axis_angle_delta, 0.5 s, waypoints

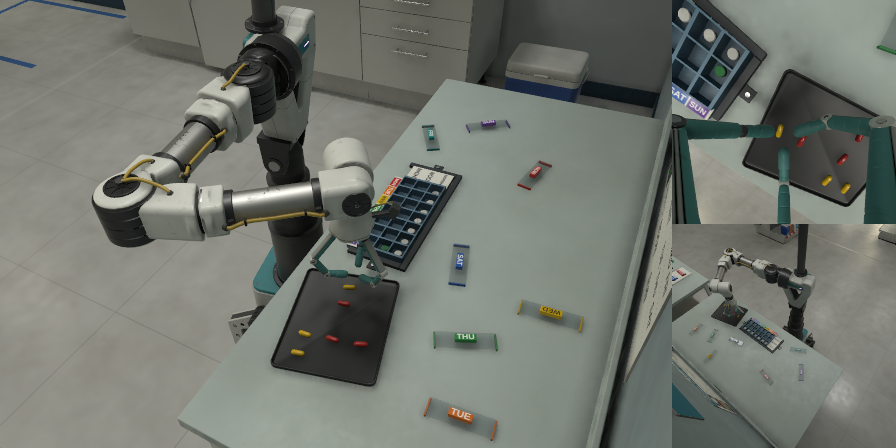R 326 -403 884, 0 1 -100, -1 -100 -1, 28, tips 0 -20 168, 17 10 167, -17 10 168. Base. Camera 588 -1121 1744, -28 68 -68, 95 32 -7

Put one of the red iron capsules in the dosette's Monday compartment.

position: -0.9 -4.7 -2.5; rotation: -0.07 0.00 1.00 3.8; gripper: 2.8; thumb: 0.0 -0.1 0.0; index: 0.0 0.0 0.0; middle: 0.0 0.1 0.0
base: 0.0 0.0 0.0
